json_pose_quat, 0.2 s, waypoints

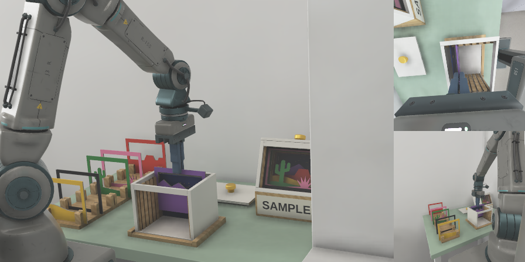R 426 -140 1006, 0 1 -100, -100 0 0, 2. Base. Camera -742 -831 1420, 85 46 -23, 46 -88 -7
{"arm": {"position": [0.426, -0.140, 1.006], "rotation": [0.001, -0.707, 0.708, 0.004], "gripper": 0.002}, "base": [0.000, 0.000, 0.000]}

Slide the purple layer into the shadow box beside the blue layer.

{"arm": {"position": [0.426, -0.139, 0.987], "rotation": [0.002, -0.707, 0.708, 0.003], "gripper": 0.000}}
